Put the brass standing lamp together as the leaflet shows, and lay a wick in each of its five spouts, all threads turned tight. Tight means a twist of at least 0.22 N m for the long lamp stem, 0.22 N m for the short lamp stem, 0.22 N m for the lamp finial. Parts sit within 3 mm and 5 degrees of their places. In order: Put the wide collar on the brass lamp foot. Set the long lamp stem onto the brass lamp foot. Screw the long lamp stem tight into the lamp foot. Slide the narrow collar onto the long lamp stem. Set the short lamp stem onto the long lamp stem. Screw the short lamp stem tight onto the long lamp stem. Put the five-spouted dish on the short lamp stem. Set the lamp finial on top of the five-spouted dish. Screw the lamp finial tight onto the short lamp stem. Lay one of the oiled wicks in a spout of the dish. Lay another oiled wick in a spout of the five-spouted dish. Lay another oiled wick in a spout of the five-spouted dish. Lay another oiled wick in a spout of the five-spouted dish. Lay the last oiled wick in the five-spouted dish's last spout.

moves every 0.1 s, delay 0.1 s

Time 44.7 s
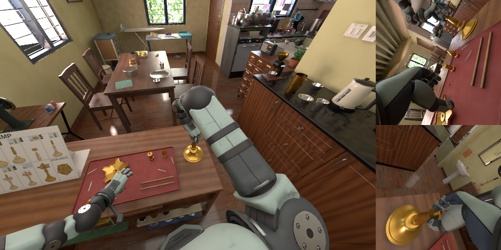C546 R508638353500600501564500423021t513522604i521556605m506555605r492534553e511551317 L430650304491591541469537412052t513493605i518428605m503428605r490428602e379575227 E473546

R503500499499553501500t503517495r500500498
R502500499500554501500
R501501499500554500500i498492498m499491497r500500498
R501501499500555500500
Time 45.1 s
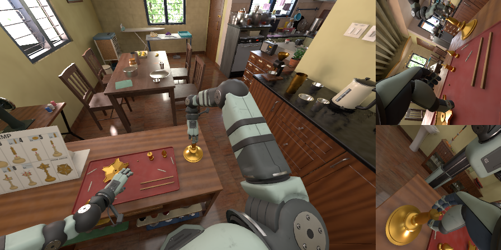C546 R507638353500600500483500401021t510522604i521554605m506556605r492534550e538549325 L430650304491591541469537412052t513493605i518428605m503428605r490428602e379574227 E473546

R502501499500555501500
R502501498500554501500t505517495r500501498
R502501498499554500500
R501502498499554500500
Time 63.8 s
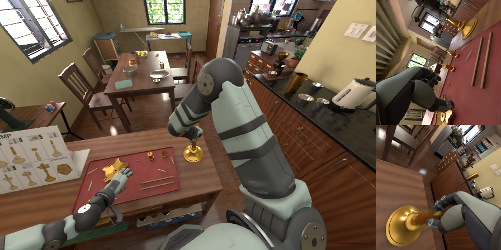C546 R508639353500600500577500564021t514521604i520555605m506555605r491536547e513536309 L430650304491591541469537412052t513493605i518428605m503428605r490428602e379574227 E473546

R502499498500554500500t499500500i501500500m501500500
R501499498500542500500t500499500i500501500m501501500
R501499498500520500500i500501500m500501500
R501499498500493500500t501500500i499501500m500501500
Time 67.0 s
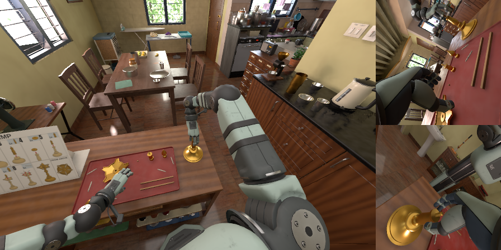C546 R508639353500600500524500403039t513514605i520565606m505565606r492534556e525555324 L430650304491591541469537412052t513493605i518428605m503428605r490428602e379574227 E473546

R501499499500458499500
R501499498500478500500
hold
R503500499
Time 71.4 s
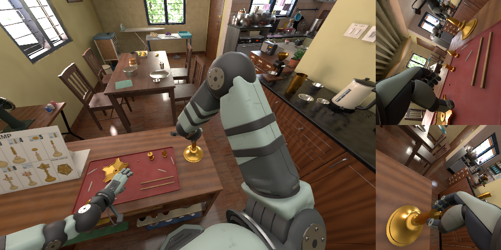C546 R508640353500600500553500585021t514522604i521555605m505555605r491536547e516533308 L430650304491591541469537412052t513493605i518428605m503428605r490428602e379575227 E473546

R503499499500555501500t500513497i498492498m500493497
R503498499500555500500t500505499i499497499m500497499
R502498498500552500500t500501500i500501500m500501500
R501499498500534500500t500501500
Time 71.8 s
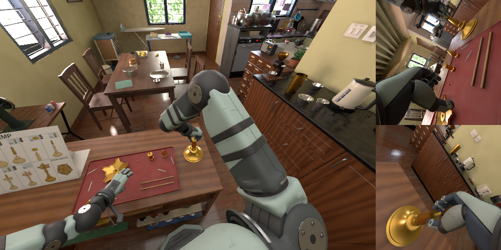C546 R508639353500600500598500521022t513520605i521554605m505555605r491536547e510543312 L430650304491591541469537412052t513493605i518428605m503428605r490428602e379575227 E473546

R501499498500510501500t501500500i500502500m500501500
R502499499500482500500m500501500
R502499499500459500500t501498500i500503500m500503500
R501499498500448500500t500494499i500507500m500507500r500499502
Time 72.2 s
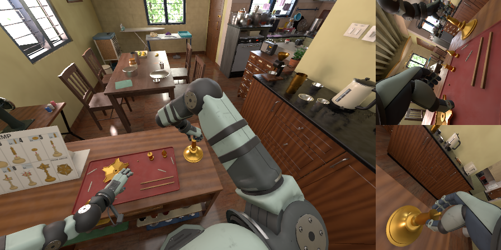C546 R508639353500600500598500520026t514519605i521556605m505557606r491536547e511540311 L430650304491591541469537412052t513493605i518428605m503428605r490428602e379575227 E473546

R501500498500446500500t499493499i500508500m500507500r500499504e516477492
R501500499500447500500t499496500r500500505
R501500500500446500500t499499500i499502500r501499505
R501500500500447500500r501499504
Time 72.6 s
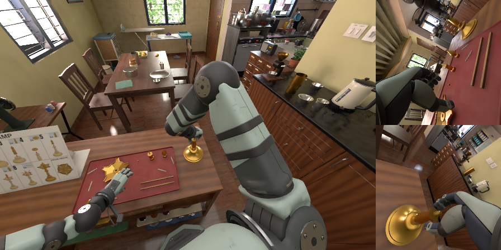C546 R508639353500600499555500584039t513513604i521564605m505564606r491535551e519531309 L430650304491591541469537412052t513493605i518428605m503428605r490428602e379574227 E473546

R501500499500449500500r500499503
R502500499501451500500t500501500r500500502e548493508
R502500500501453501500
R502500500500455500500r500500501
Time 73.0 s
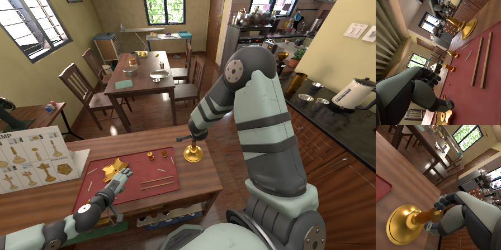C546 R508639353501600499493501600039t513513604i520564605m505565606r492534554e532527310 L430650304491591541469537412052t513493605i518428605m503428605r490428602e379574227 E473546

R501499500500455500500
R501500500500454500500
R500500500500451501500
R501500500500448500500
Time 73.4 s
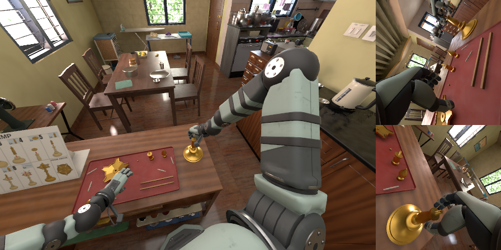C546 R507639353501600500427501568038t513514604i520564605m505565606r492534555e557532314 L430650304491591541469537412052t513493605i518428605m503428605r490428602e378574227 E473546

R501499500501446500500
R501499499501446500500
R501499499500446500500
R500500499500446499500
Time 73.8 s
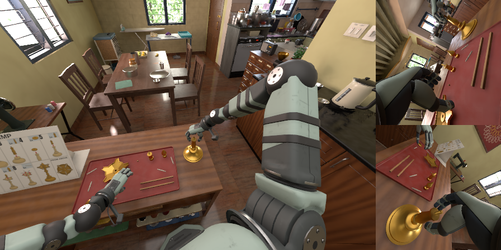C546 R508639353500600500400500506038t513514604i520564605m505565606r492534555e558537317 L429650304491591541469537412052t513493605i518428605m503428605r490428602e378574227 E473546

R500500499500446499500
R501499498500447500500
R501499498500447500500
R501499498500447499500
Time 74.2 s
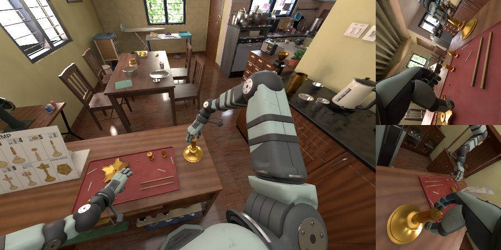C546 R508639353500600501425500433038t513514604i520564605m505565606r492534555e548545323 L430650304491591541469537412052t513493605i518428605m503428605r490428602e379574227 E473546

R500499498500447499500
R500499498500446499500
R501499498500447499500
R501499498501447499500
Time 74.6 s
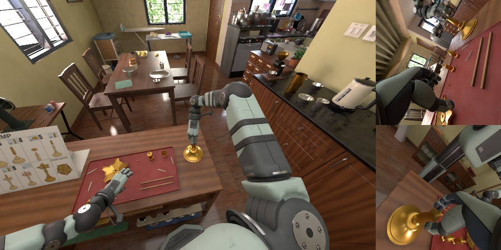C546 R508639353500600500505500400038t513514604i520564605m505565606r492534555e528555325 L430650304491591541469537412052t513493605i518428605m503428605r490428602e379574227 E473546

R500499498501448499500
R500499498500450499500e445506478
R500499498500468499500
R501498498500487500500
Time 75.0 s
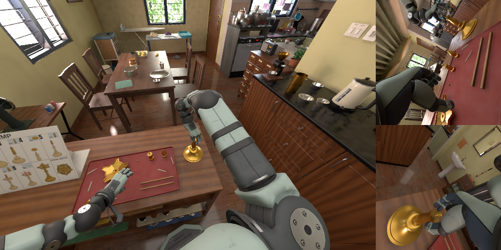C546 R508639353500600500570500429038t513514604i520564605m505565606r492534555e508557317 L430650304491591541469537412052t513493605i518428605m503428605r490428602e379574227 E473546

hold
hold
hold
hold
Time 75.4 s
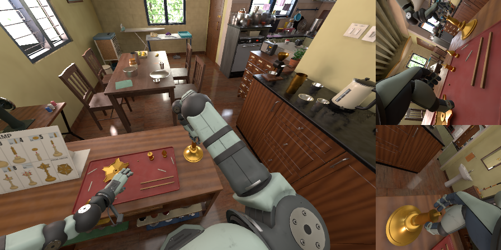C546 R508639353500600500573500432038t513514604i520564605m505565606r492534555e507557317 L430650304491591541469537412052t513493605i518428605m503428605r490428602e379575227 E473546

R500500498
R500501498t500501500i500498500m500497499
Rt500505500i500495500m500494499
R501500499m500495500
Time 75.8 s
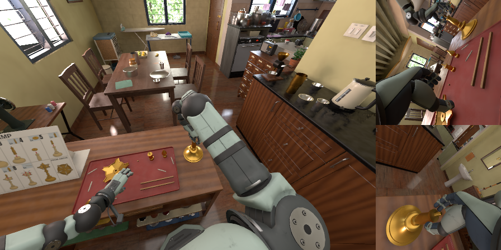C546 R508639353500600500573500432037t513514604i520564605m505564605r492534555e507557317 L430650304491591541469537412052t513493605i518428605m503428605r490428602e379575227 E473546

Ri500495500m500496500
Rt500503500i500495500m500496500
Rt500503500i500495500m500495500
Rt499503500i500495500m500495500
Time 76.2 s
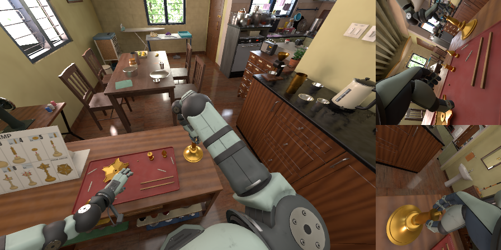C546 R508640353500600500573500432025t513520604i520557606m505557605r492534555e507557317 L430650304491591541469537412052t513493605i518428605m503428605r490428602e379575227 E473546

Rt499501500i500500499m500501500
Rt500510498i499495498m500496498r500500499
Rt502522493i498489496m500490495r500500497
R502500499500504500500t503529488i498484495m500485493
R502500498500522500500t503528489
R502500498500541501500m499485494r500500498
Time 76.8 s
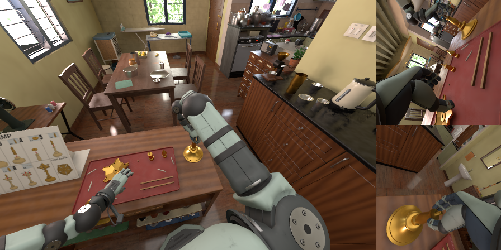C546 R508640353500600500572500430021t513522604i520555605m505556605r492534553e508557318 L430650304491591541469537412052t513493605i518428605m503428605r490428602e379575227 E473546

R502500499500552501500r500500498
R502501499500555501500r500500498
R501501498500555501500
R501501498500555501500t505528489r500500498
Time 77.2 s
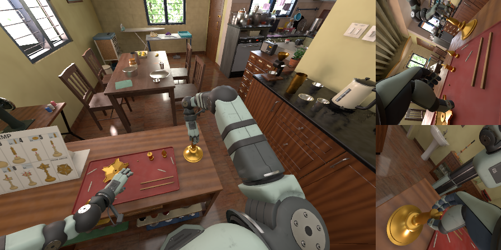C546 R507640353500600500501500400020t512523604i520554605m505556605r492534551e532554326 L430650304491591541469537412052t513493605i518428605m503428605r490428602e379575227 E473546

R501501499500556501500
R501501499500556501500
R501501499500555501500r500501498
R501501499499555501500e534480488
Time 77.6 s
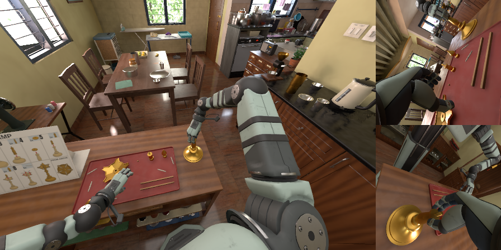C546 R507639353500600500428500431020t512522604i520554605m505555605r492534549e548545323 L430650304491591541469537412052t513493605i518428605m503428605r490428602e379575227 E473546

R501502500499555500500
R501502500500555500500
R501502499500555500500t505528488r500501499
R501502499500555500500
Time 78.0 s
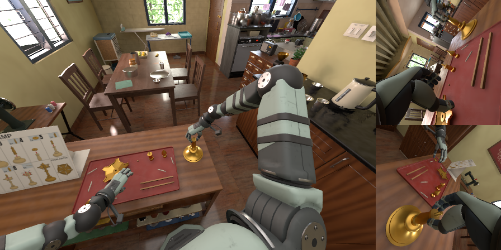C546 R507639353500600500400500494020t512522604i520554605m505555605r492535547e557538319 L430650304491591541469537412052t513493605i518428605m503428605r490428602e378575227 E473546

R501502499500555500500
R501502499500555500500
R501502499500551500500e473490497
R501501499500547499500
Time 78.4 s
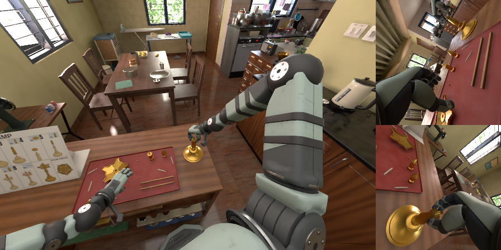C546 R507639353500600500434500575020t513523604i520555605m505555605r492536546e553530314 L430650304491591541469537412052t513493605i518428605m503428605r490428602e379574227 E473546

R501501499500543499500
R501502499500537500500
R502502499500534500500
R502502499500532500500
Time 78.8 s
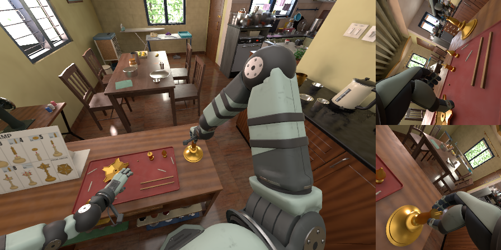C546 R508640353499600500487500599020t512523604i521555605m505556605r492536546e534528311 L430650304491591541469537412052t513493605i518428605m503428605r490428602e379575227 E473546

R502502499500532499500
R502502499499532500500
R502502499499527500500
R502502499499515499500
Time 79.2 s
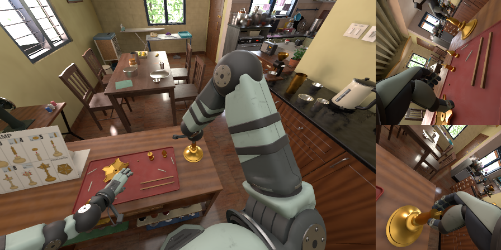C546 R507640353499600500532500595020t510523604i521554605m505556605r492536546e522530309 L430650304491591541469537412052t513493605i518428605m503428605r490428602e379575227 E473546

Rt509528489i497485495
hold
Rt511528489i497486495
Rt506516496i498492498m500491497
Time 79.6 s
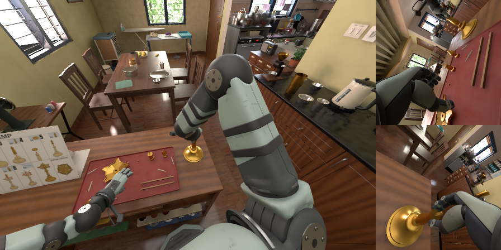C546 R507640353500600500539500592020t509523604i521553605m505556605r492536546e520531309 L430650304491591541469537412052t513493605i518428605m503428605r490428602e379575227 E473546

Rt500502500i500499500m500499500
Rt499500500i500501500m500501500
Rt500500499
Rt500500499i499501500m500501500
